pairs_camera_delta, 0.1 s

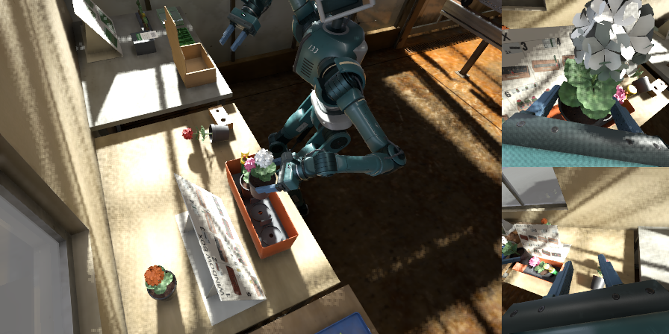R -81 -444 1057, -59 81 5, -74 -56 38, 46. L 39 33 939, -82 20 54, 21 -77 60, 89. Base. Camera 1045, 5 -60 -80

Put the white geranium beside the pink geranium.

R: position x=+0 y=+0 z=+0 | L: position x=+6 y=+32 z=+34 rotation rx=-0.5 ry=+0.1 rz=-0.1 grip=-10 | base forward=+0 left=+0 turn_left=+0.0
